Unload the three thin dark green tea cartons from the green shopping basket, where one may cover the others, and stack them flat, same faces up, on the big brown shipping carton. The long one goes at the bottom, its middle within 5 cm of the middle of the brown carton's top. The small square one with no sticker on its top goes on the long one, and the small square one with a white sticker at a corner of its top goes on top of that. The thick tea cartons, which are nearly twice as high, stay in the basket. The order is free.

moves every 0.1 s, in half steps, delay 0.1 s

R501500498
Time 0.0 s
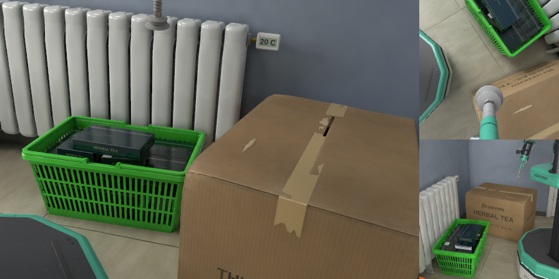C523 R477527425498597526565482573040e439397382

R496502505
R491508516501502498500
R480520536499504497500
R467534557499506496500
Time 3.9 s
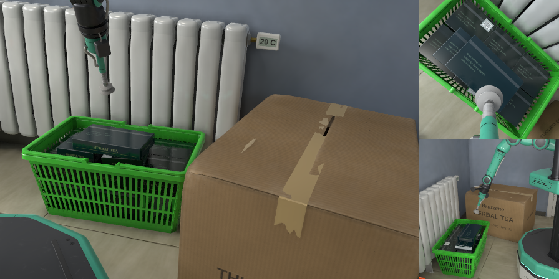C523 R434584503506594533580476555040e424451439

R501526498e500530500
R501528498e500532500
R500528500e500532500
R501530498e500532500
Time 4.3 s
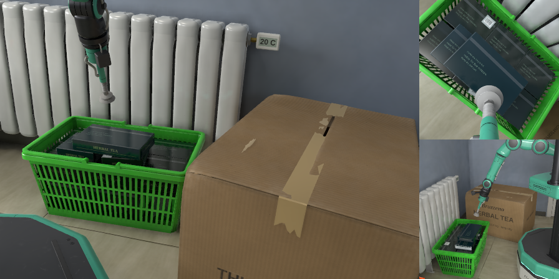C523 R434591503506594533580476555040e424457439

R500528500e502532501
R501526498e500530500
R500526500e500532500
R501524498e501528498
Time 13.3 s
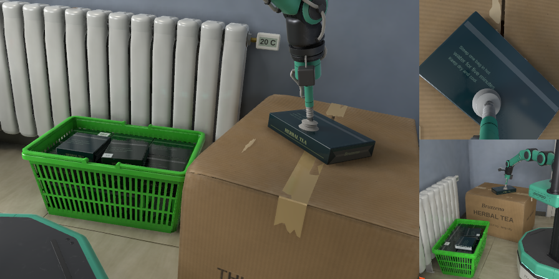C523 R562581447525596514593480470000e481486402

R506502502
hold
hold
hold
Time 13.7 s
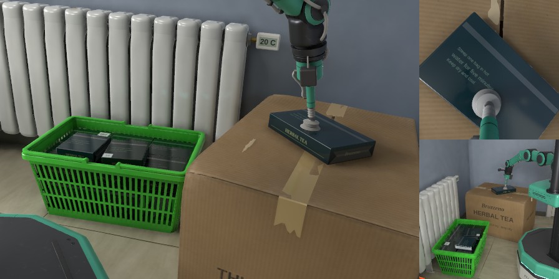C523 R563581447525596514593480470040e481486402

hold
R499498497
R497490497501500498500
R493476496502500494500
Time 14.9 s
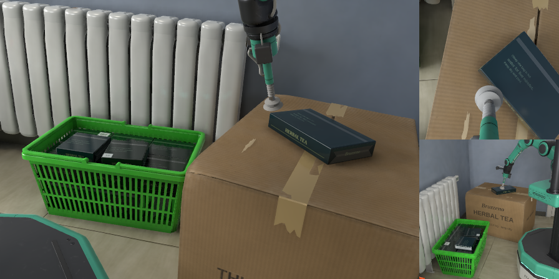C523 R538571455528594521595475483040e470457404

R406516539499484504500
R404518539499484502500
R404520539499482502500
R406520539499482502500
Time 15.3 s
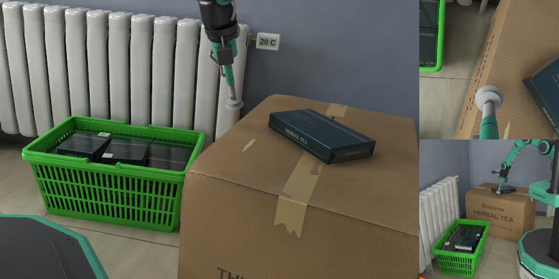C523 R516575464525594523597476496040e462453410

R406520539499482502500
R406520539499482502500
R404520539499482502500
R406520538499482502500
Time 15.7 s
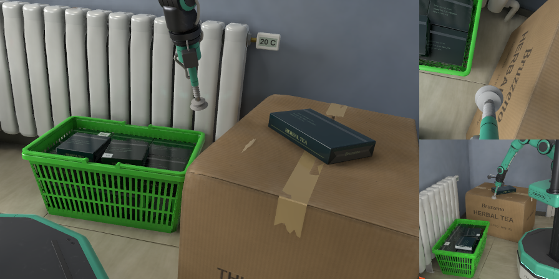C523 R496580473520595525597477509040e454452416

R406522538502480501500
R404524537502480501500
R404524539502482501500
R404524539502482501500
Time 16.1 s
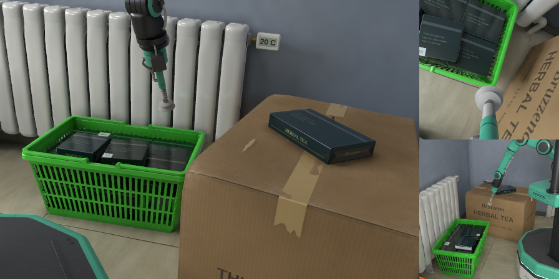C523 R475585481516595528594477523040e445453423

R404524537500482500500
R404524537500482500500
R405526535502480501500
R405526535502480501500
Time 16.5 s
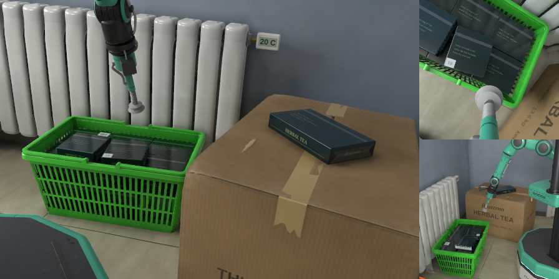C523 R451592491512595530590477538040e432459430

R404526537502482501500
R403528534502482501500
R405528535502482501500
R407530536502482501500
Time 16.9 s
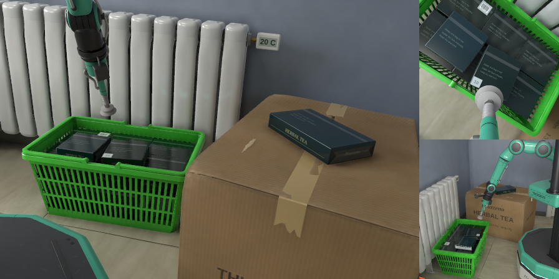C523 R431598499507594532583476550040e421466435

R411538537501482503500
R419548537501480503500
R437556535502480501500
R455558530502480501500
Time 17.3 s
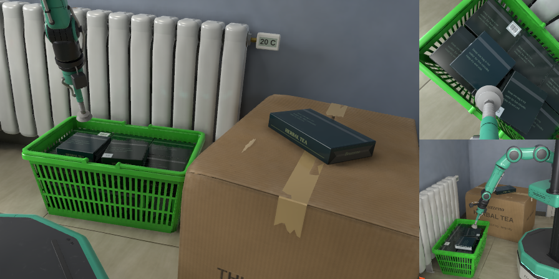C523 R413609507503594533575476561040e412478440

R475548519502486501500
R490530512502490501500
R498512506
hold
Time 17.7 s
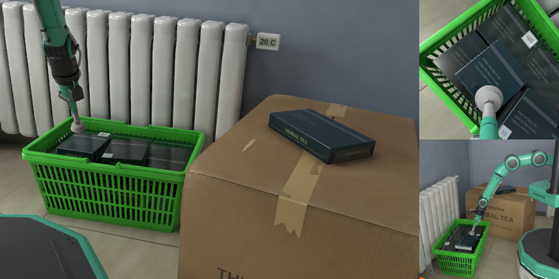C523 R410617511500594533570476567040e411486442

hold
hold
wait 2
R497496497
R497494497
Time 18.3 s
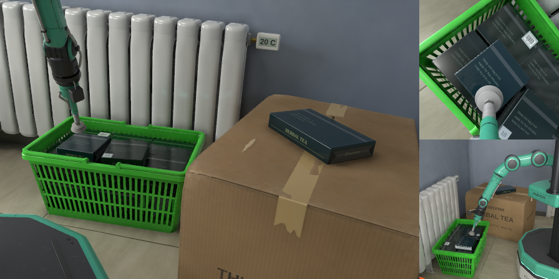C523 R410617510500594534570476567040e411487442

R499496497
hold
hold
hold
R500508500
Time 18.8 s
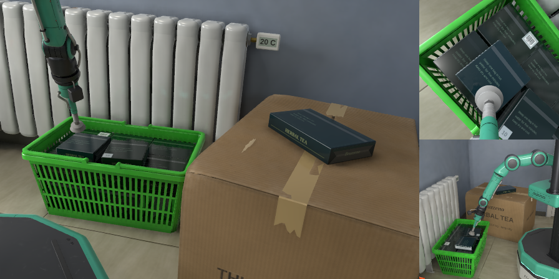C523 R410616510500594534570476567040e411486441

R501522503500500500460
R502540507
R503552511502500501500
R502554513
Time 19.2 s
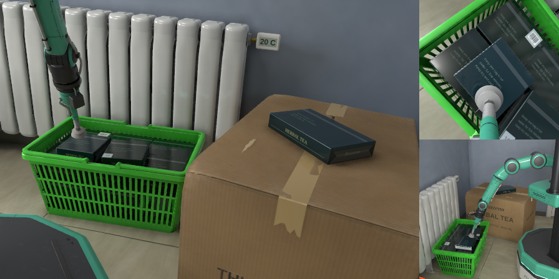C523 R410623511500594533570476567000e411492442

R502546515
R500536513
R501526511
R500520506
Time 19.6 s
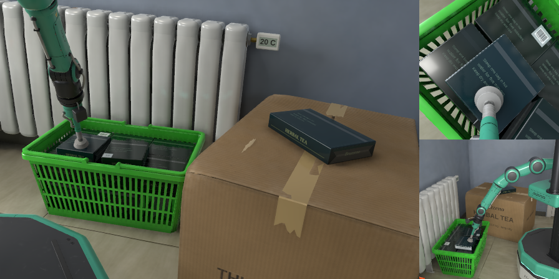C523 R410633515499594534570476567000e411505441

R501518503
R500514500
hold
hold
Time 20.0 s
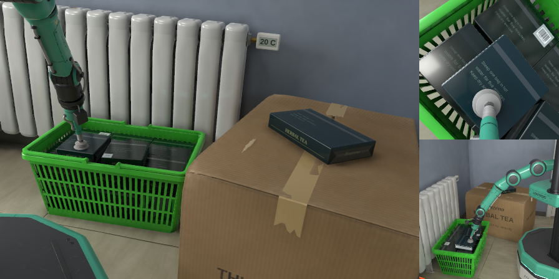C523 R410635515499594533570477567000e411511440

hold
hold
R502496501504502499500
R502480501504504499500
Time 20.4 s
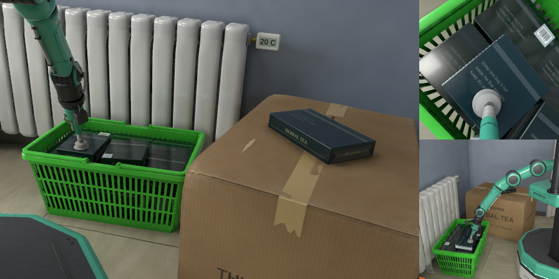C523 R410635515499594533571477567000e411511440

R504448501504508499500
R508422501503512499500
R526412491500514500500
R548416480500514500500
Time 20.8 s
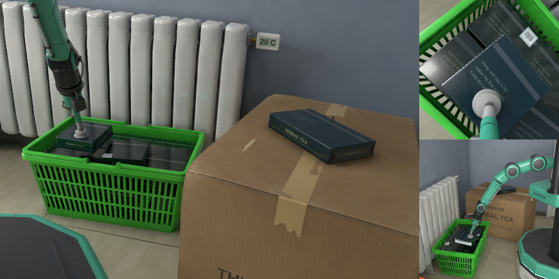C523 R412623515502594534575476562000e411499442

R568430471500514500500
R580444465500514500500
R587450464502514501500
R587452464502514501500
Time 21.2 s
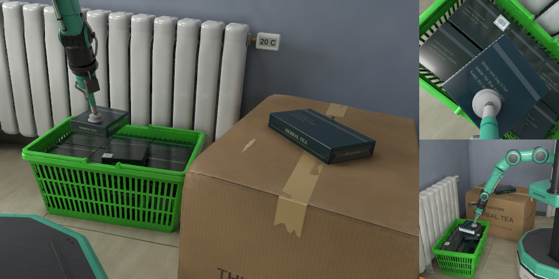C523 R427607507505594533581477554000e418480440

R589452463500516500500
R589452463500516500500
R587450463501514498500
R587452463501512498500
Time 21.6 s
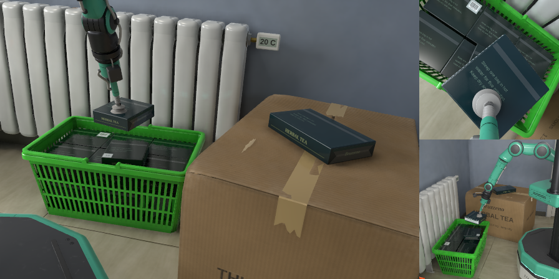C523 R446597499509594532587477544000e428468435

R590452461501514498500
R590454461502514501500
R588456461502514501500
R589458459501514498500
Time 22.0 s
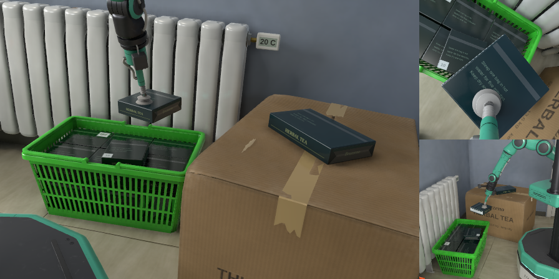C523 R465586490511595530591478535000e438458428

R590458459501514498500
R590460459501514498500
R592462460501514498500
R590464459501514498500
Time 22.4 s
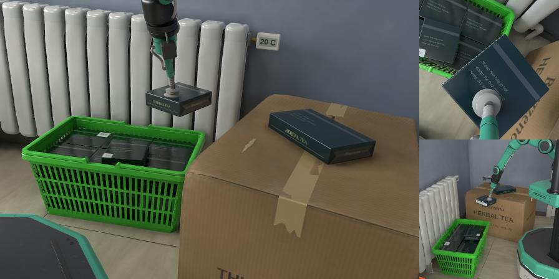C523 R484577481515595528594478525000e446452420

R591466457503516499500
R591468457503516497500
R593470458503516497500
R594470456503516497500
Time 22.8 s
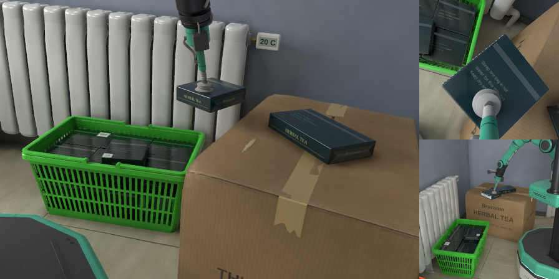C523 R507568471519595526597477512000e456449411

R594474454503516497500
R595474457503516497500
R594476456503516497500
R594480454503516497500
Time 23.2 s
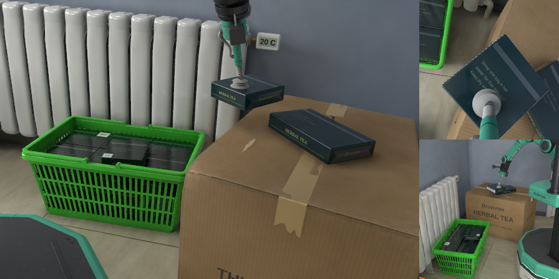C523 R525563462522594525597477502000e461449406

R596480455503514497500
R594484454501514496500
R595492457501516496500
R595504459503516497500
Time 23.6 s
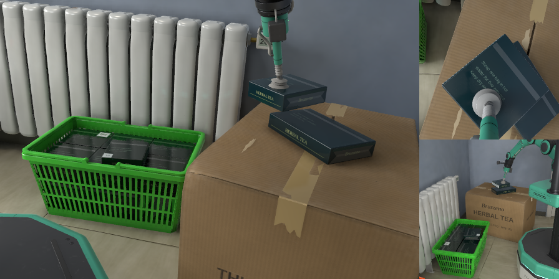C523 R545559452525594522597476491000e469454401

R581526469500514500500
R562542482497508503500
R540544494497504503500
R521530500499502502500
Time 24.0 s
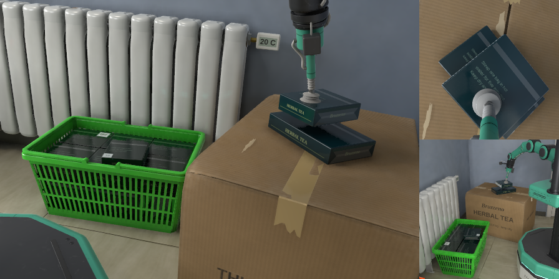C523 R561566446524595518596479483000e479470399

R510514503
hold
R504500501503500497500
hold
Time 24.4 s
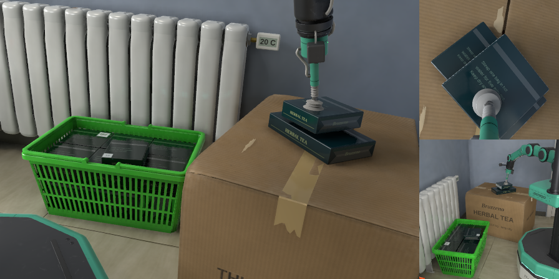C523 R562569446523596517596480483000e480477400

hold
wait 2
R505502504
R507504504
R507504504
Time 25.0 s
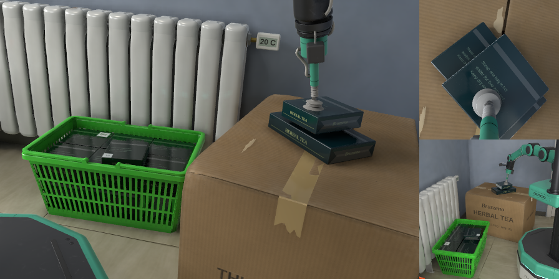C523 R562569446523596517596480483000e480476400

hold
hold
hold
R504504501
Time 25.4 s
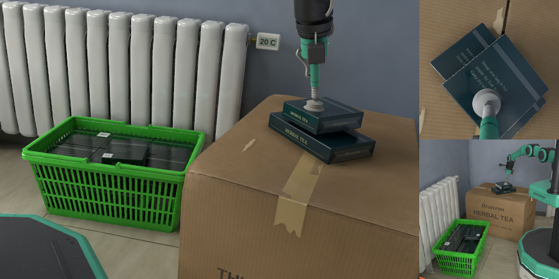C523 R562569446523596518596480483000e481478400

R504508501
R504512501503498499500
R504512501
R504512499
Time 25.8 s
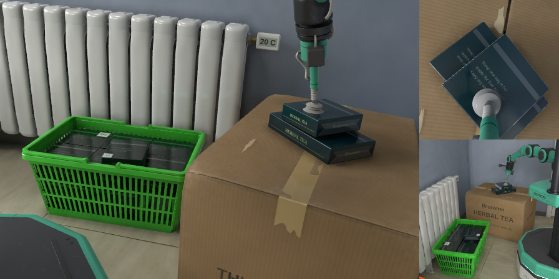C523 R562571447523596518597480483000e481479400

R504514499
R502518501
R502500501
hold
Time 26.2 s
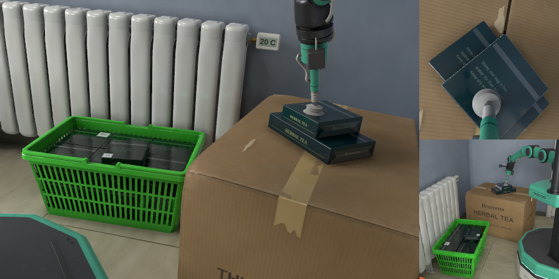C523 R562572446523596518597480483000e481479400

hold
hold
hold
hold
R504502501500500500530
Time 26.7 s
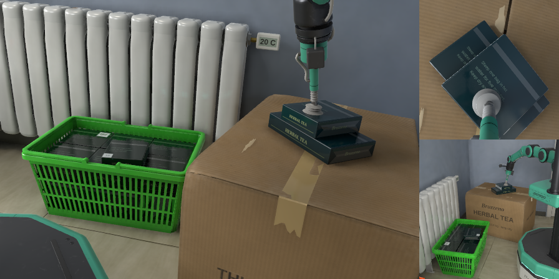C523 R562571446523596518597480483000e481479400

hold
hold
R504502501
hold
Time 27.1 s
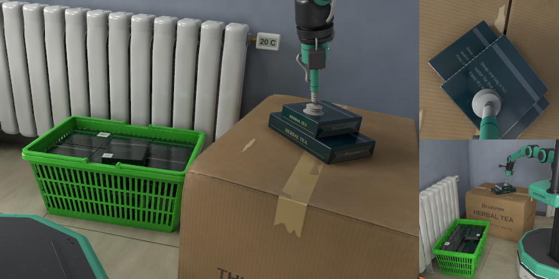C523 R563572447522596518597480483040e481479400

hold
hold
R497488497501500498500
R491472495503500497500
R480452498506500494500
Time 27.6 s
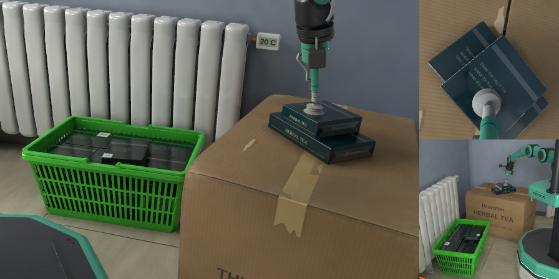C523 R563571447523596518596480483040e481477400

R466442502507500490500
R445462516504494493500
R426496529500488500500
R415520538499486502500
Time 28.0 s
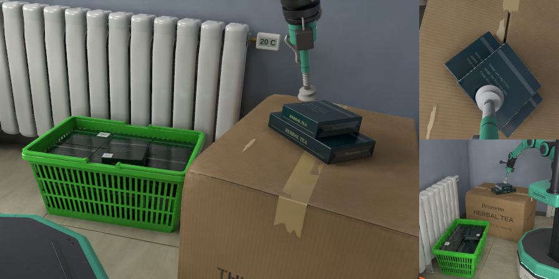C523 R553561449528593523596475485040e472457399

R409528543499484502500
R406534544499484502500
R406536546499486502500
R406534544499486502500
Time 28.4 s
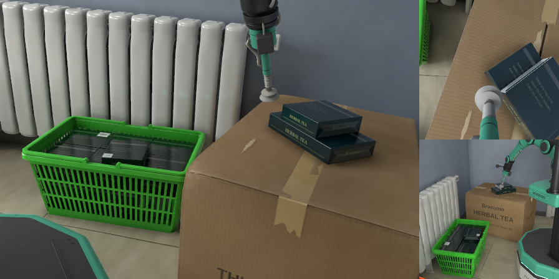C523 R533568458525594525597475497040e465454405

R405534543499486502500
R405534543499486502500
R407536542499484502500
R407536542499484502500
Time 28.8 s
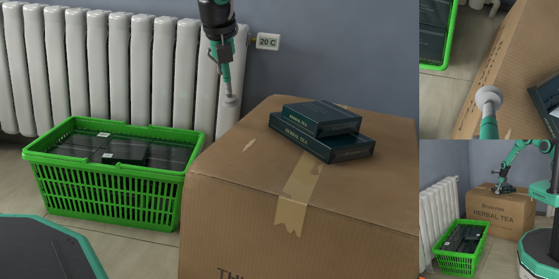C523 R512576468521594526597476507040e458454412

R406534544499484502500
R405536543500484500500
R405536541502486501500
R406536539502486501500
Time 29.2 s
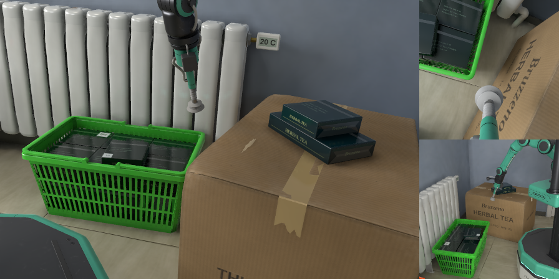C523 R491584477518594528595476519040e450457420

R406536539500484500500
R405536541500484500500
R405534543502484501500
R405536541502486501500
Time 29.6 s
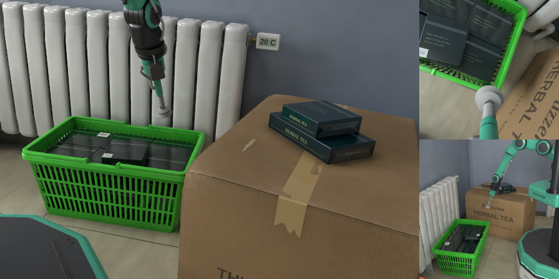C523 R470593486514595529592477530040e441462428

R408538540500486500500
R412546539500484500500
R418554541502484501500
R435564538501484503500
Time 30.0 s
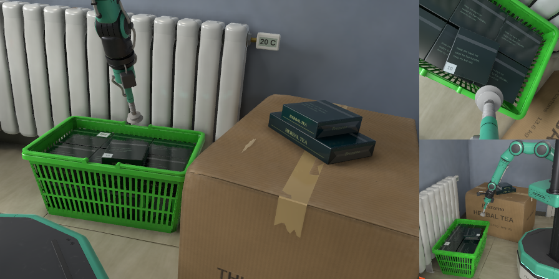C523 R453601495511595530589477539040e433469433

R454566534502484501500
R474552521502488501500
R492532512502492501500
R498514506
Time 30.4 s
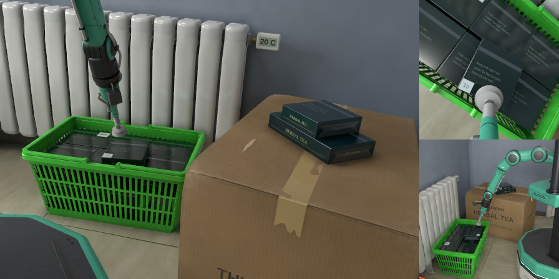C523 R442615502508595532584477549040e428482438

R499502502
hold
hold
hold
hold
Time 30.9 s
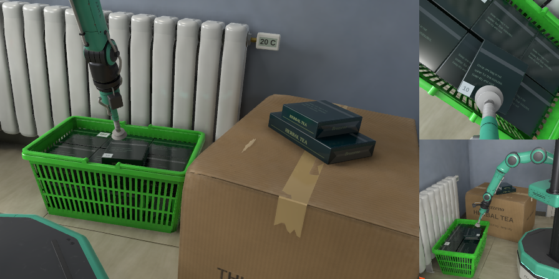C523 R442617503507594532583477550040e428485438

R499496496
R497494495
hold
hold
hold
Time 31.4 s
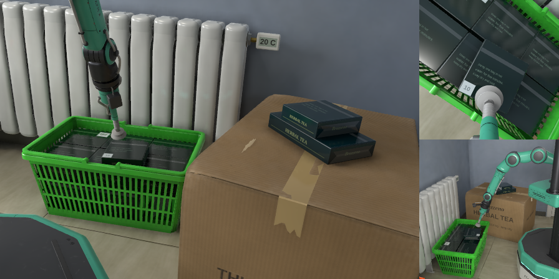C523 R442616502507594532583477550040e428484438

R502508501
R503522503502500501460
R504540508
R507554511503500499500
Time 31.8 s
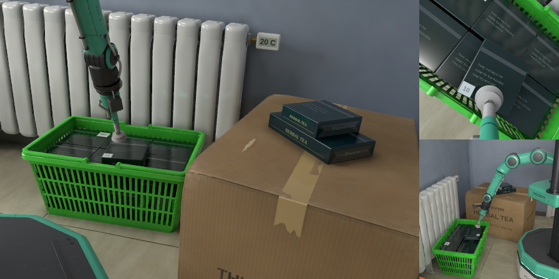C523 R442620503507594533584477550040e428487439

R507556513
R505548512
R505534512
R503526509
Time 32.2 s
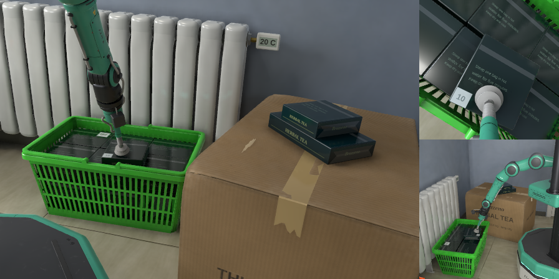C523 R443632506507594533583476550000e429500439

R502522507
R501520504
hold
R499510502
